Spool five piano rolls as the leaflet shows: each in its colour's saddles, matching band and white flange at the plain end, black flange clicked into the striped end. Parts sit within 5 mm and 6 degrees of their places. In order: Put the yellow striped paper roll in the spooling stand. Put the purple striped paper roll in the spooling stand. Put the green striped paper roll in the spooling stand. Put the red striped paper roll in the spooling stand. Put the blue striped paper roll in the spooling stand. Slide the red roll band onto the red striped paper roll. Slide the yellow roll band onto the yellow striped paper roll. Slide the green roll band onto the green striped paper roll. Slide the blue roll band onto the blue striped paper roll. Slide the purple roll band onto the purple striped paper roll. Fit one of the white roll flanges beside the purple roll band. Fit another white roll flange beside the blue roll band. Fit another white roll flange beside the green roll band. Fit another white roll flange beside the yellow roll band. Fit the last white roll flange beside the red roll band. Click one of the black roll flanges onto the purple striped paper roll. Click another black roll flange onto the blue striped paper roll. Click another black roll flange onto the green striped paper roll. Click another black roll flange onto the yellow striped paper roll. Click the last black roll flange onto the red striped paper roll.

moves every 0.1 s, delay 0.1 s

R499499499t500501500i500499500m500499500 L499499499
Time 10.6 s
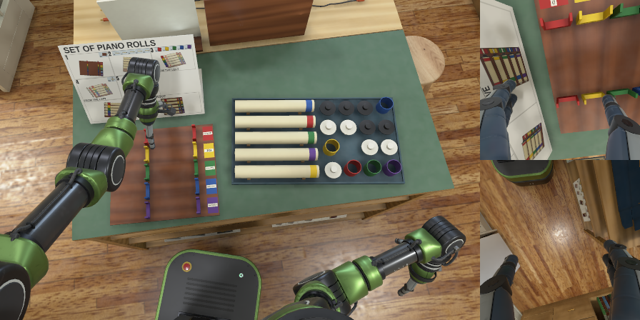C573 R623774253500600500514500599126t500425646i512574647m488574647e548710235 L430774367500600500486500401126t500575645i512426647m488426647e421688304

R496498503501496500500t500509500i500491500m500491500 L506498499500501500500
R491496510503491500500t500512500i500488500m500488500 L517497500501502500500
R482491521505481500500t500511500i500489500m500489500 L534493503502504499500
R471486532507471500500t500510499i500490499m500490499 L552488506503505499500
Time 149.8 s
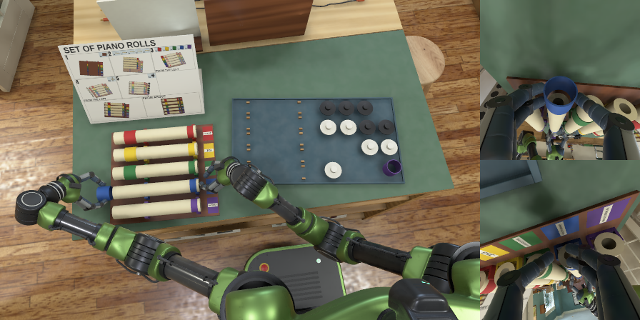C573 R473786322434575493493485401017t500482645i512517647m488516647e576782271 L386786310552585505490500600042t500530645i512470646m488471646e438754259

L505498499500500503500
L505497499500500503500
L505497500500500504500
L504497500500500504500
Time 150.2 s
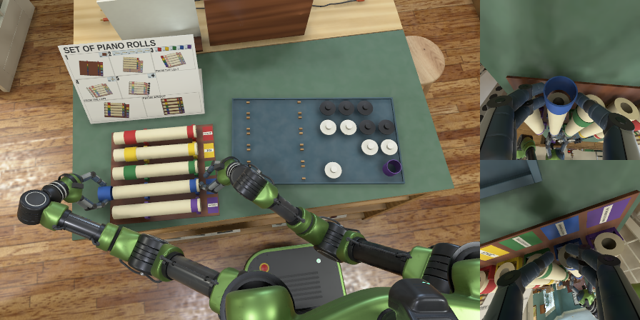C573 R473786322434575493493485401017t500482645i512517647m488516647e576782271 L386786310549587505490500600042t500530645i512470646m488471646e440757259

L505497499500500504500
L505498499
L506498499
L506498499
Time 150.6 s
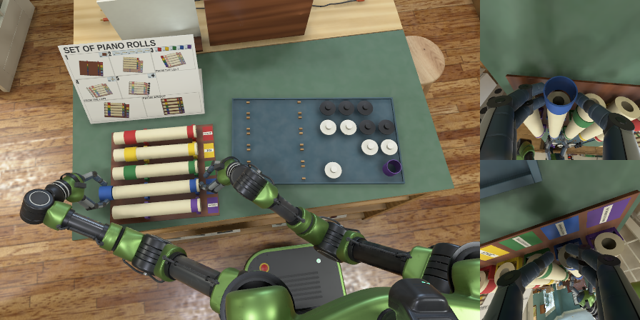C573 R473786322434575493493485401017t500482645i512517647m488516647e576782271 L388785310545589505490499600042t500530645i512470646m488471646e442760259

L506499500
L506499500500500499500
L505499500500500498500
L504499499500500497500
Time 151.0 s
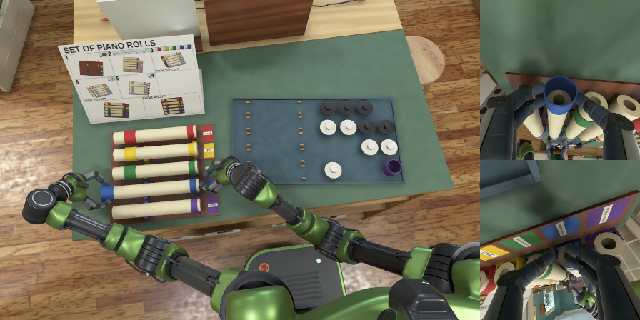C573 R473786322434575493493485401017t500482645i512517647m488516647e576782271 L389785310545589505490499600042t500530645i512470646m488471646e443760259

L503500499500500497500
L502500499501500497500
L502500499501500497500
L502500499501500497500
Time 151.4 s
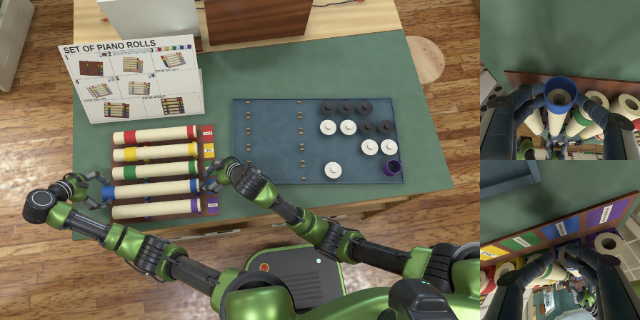C573 R473786322434575493493485401017t500482645i512517647m488516647e576782271 L390786310548587505490500600042t500530645i512470646m488471646e442760259

L503500499500500497500
L503500499500500496500
L503500500500500496500
L503500500501500496500
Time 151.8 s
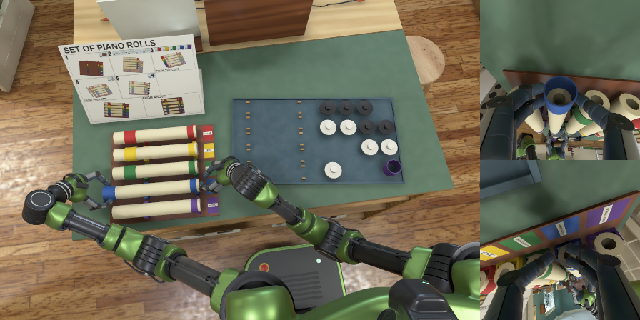C573 R473786322434575493493485401017t500482645i512517647m488516647e576782271 L390786310551586505490500600042t500530645i512470646m488471646e442759259

L503500499501500496500
L503500499501500496500
hold
L502499499500500498500
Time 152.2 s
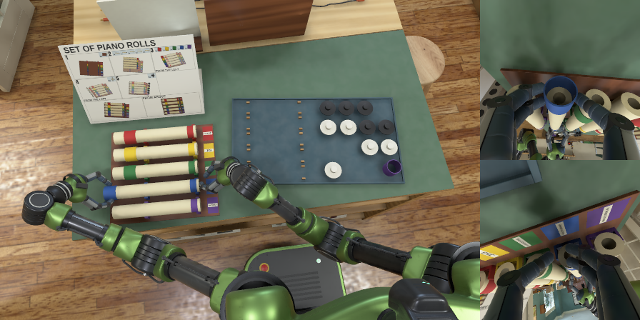C573 R473786322434575493493485401017t500482645i512517647m488516647e576782271 L391786311555583506490499600042t500530645i512470646m488471646e441758259

hold
hold
hold
L506498500t500491499
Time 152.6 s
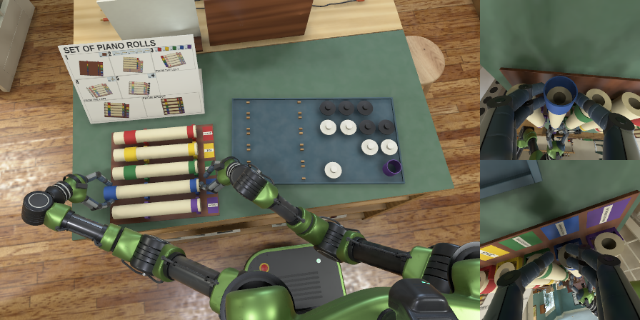C573 R473786322434575493493485401017t500482645i512517647m488516647e576782271 L391786310557582506490500600042t500530645i512470646m488471646e440758259

L510498500
L513499501t500492499
L512499500t500494499i500507498m500505499
Lt500498500i500502500m500501500
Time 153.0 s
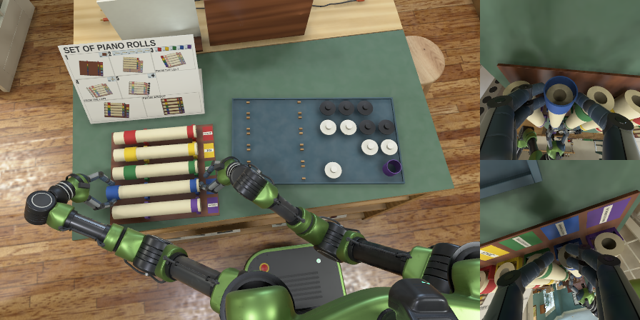C573 R473786322434575493493485401017t500482645i512517647m488516647e576782271 L394786311557582506490500600042t500530645i512470646m488472646e442760259

Lt500501500i500499500m500499500
Lt500502500i500498500m500497500
Li500498500m500498500
hold
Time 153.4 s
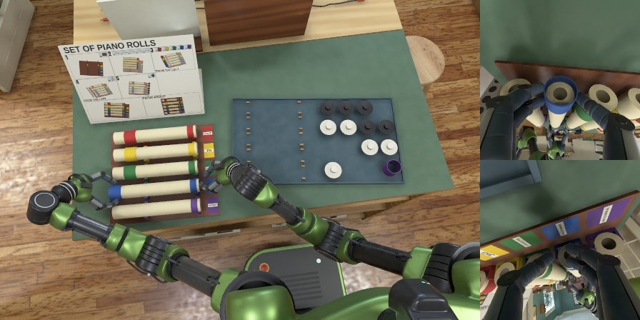C573 R473786322434575493493485401017t500482645i512517647m488516647e576782271 L395786311557582506490500600047t500533646i512468646m488469646e443761259

L502498500500500501500
L503497500500500505500
L504496500499500510500
L507494500498500519500m500499500
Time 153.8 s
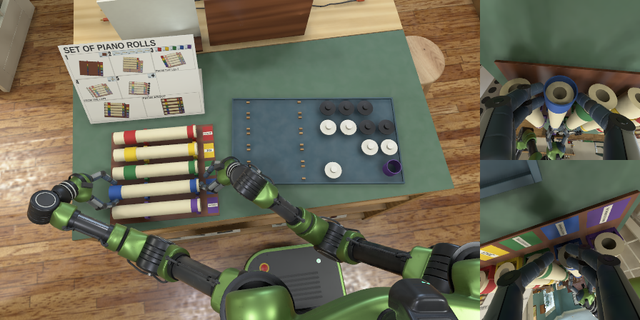C573 R473786322434575493493485401017t500482645i512517647m488516647e576782271 L395786311553585506490499600047t500533646i512468646m488469646e444763259

L510493501497500526500
L511493501497500530500
L511495500498500529500
L509497500498500523500
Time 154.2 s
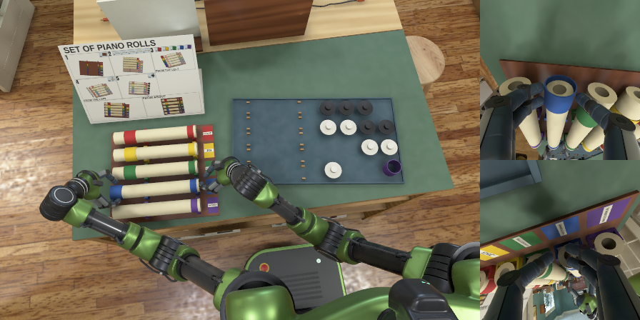C573 R473786322434575493493485401017t500482645i512517647m488516647e576782271 L397785311530595503490500600048t500533646i512468646m488468646e451769259

L507498499499500517500t500496500i500504500m500504500
L504499499499500510500t500497500i500502500m500502500
L503499499t500494498i500505499m500504499
Lt500492498i500506499m500506499
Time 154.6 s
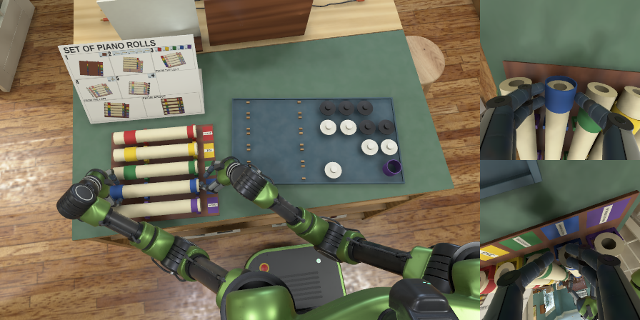C573 R473786322434575493493485401017t500482645i512517647m488516647e576781271 L398785311511599502490499600043t500530645i512469646m488470646e458775259

L503499500
L509498500t500492499i500507499m500507499
L516498501i500507499
L524499501i500508499
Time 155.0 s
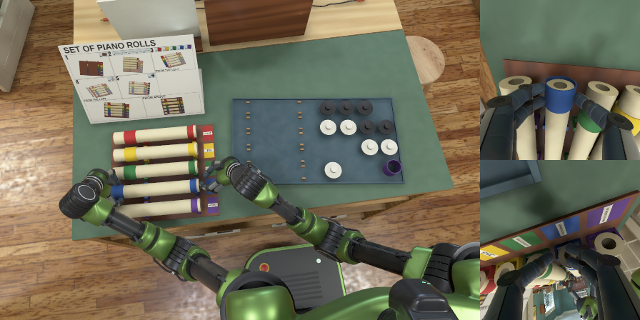C573 R473786322434575493493485401017t500482645i512517647m488516647e576781271 L400785312511599502491499600041t500528645i512470646m488471646e459776259

L529499502m500507499
L528499502
L522499501t500494499i500506499m500505499
L514499501t500495499i500505499
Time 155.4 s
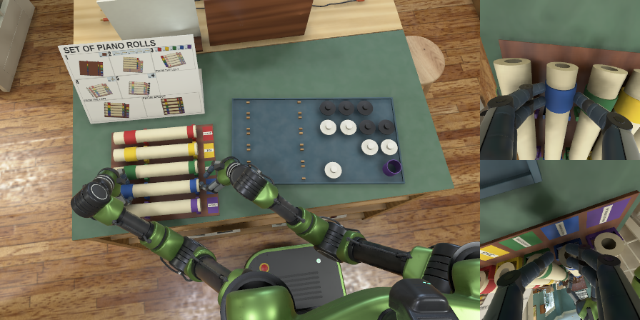C573 R473786322434575493493485401017t500482645i512517647m488516647e576782271 L408785312511599502490499600040t500528645i512471647m488472646e464779259

L508499500t500496499i500504499m500504499
hold
Lt500495499i500505499
Lt500494499m500505499
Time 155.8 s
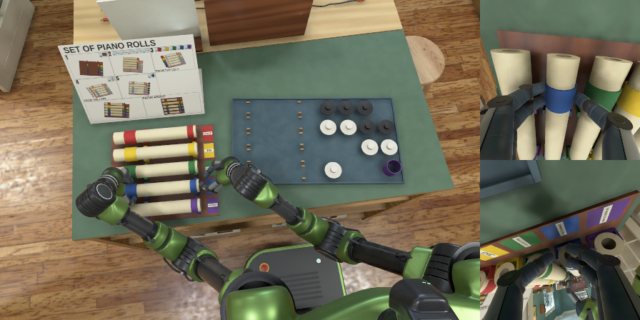C573 R473786322434575493493485401017t500482645i512517647m488516647e576781271 L410785313511599502491500600041t500529645i512470647m488472646e466780259

Li500506499
Lt500493499
Lt500494499
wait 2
L499499499t500495499i500505499
L498499499t500496499i500504499m500503499
L498499499t500499500i500501500m500501500
Lt500501500i500499500m500499500
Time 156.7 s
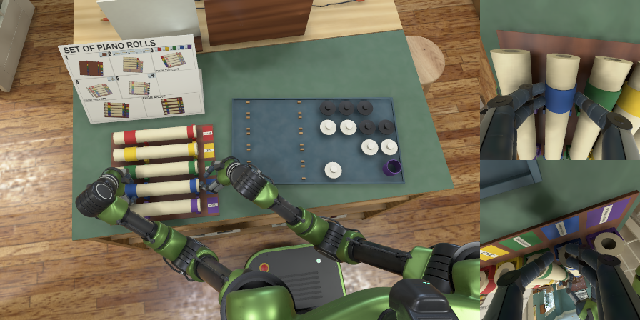C573 R473786322434575493493485401017t500482645i512517647m488516647e576781271 L410785313511599502491500600041t500529645i512470647m488472646e465780259

Lt500502500i500498500m500498500
Lt500502500i500498500m500498500
Lt500502500i500498500m500498500
R503498500 L501497499
R509493500 L500487499t500502500i500501500
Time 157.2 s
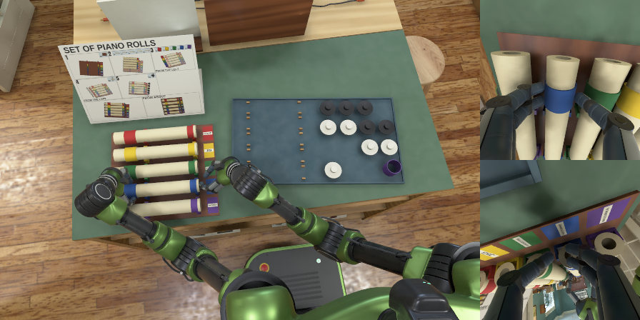C573 R473786322434575493493485401017t500482645i512517647m488516647e576781271 L409785313511599502491500600045t500531645i512468647m488469646e465780259

R517485501 L499475501t500505500i500497500m500496500
R527470504501501500500 L498459510501501500500t500506500i500496500m500495500
R537458509501502499500 L500449523502503500500
R554462515502504498500 L510450543502506499500
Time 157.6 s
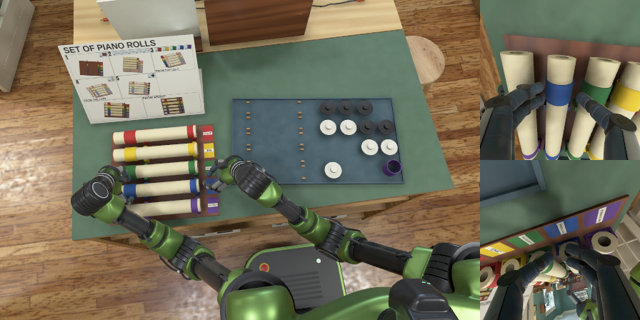C573 R477783323434575494492485401017t500482645i512517647m488516647e577782271 L409779313511599502491499600052t500535645i512466647m488466646e462777261

R569474521503506497500 L521457560503509499500
R580486525504508496500 L533464570504511499500
R585492526504509496500 L542468572504512499500
R587494526504510496500 L549471570504513498500
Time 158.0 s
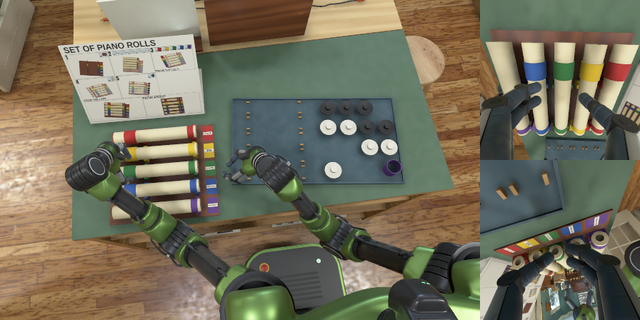C573 R496773329435576500486488402017t500482645i512517647m488516647e583784273 L413765330512599503499497600057t500538645i512464647m488464646e457768272

R587496526503510496500 L554473567503513498500
R587496526503511495500 L560476563503514498500
R587497526503512495500 L565478559503514498500
R588498526503513494500 L570480554502515498500
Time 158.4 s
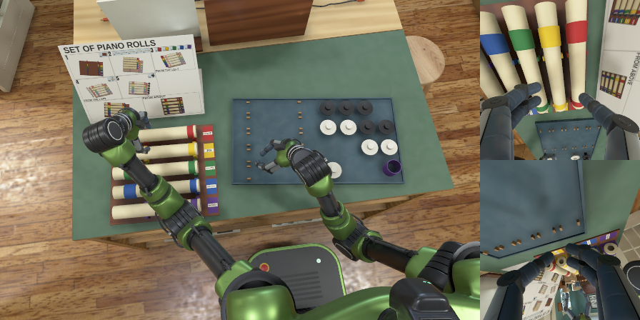C573 R523771338439578510475493403017t500482645i512517647m488516647e594789273 L429756352515599504513494599057t500538645i512464647m488464646e461761286

R588498525503514494500 L574482550502516499500
R588498524503514493500 L578485545502517499500
R588498524503515493500 L581487540502517499500
R589499522503515493500 L584490534502517499500
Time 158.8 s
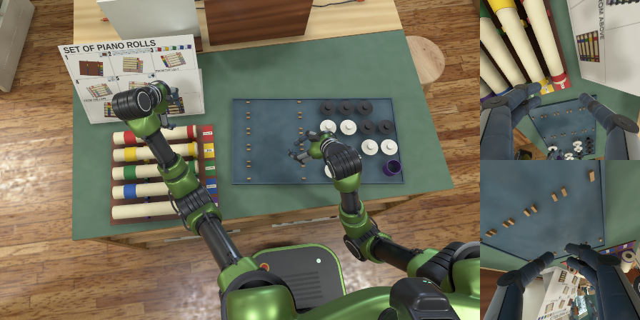C573 R550771347446581521461498408017t500482645i512517647m488516647e604791273 L452751369517598503530492595057t500538645i512464647m488464646e470756297

R589498521503516493500 L586492530502518500500
R589498519503516492500 L588496524502519501500
R590497517503516492500 L590499520502519501500
R590496514503517492500 L591501514502520501500
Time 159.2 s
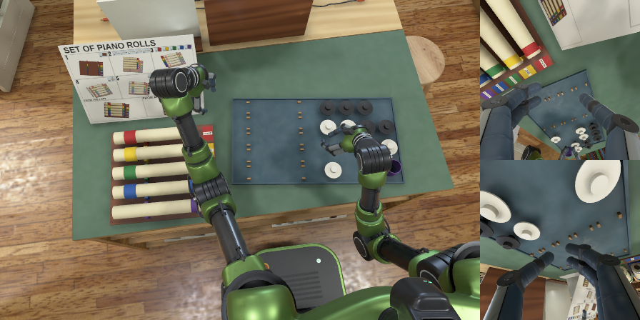C573 R578770354456584531447504415017t500482645i512517647m488516647e611793272 L478748379517598502548490587057t500538645i512464647m488464646e483754305

R590495512503517492500 L591504510503520501500
R590494508503518492500 L591506506504521502500
R591493506503518492500 L591509502505521502500
R591492502503518492500 L590510499507522502500
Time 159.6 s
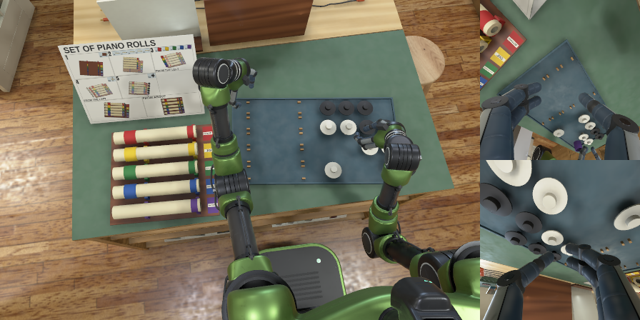C573 R607769359469586541433511426017t500482645i512517647m488516647e618793273 L507749384516599501566489574057t500538645i512464647m488464646e498755308

R591490500503518492500 L590512496508522502500
R590488497503519492500 L590513493510522502500
R589486494504519492500 L590515491511523502500
R589484490504519492500 L589515490513523501500
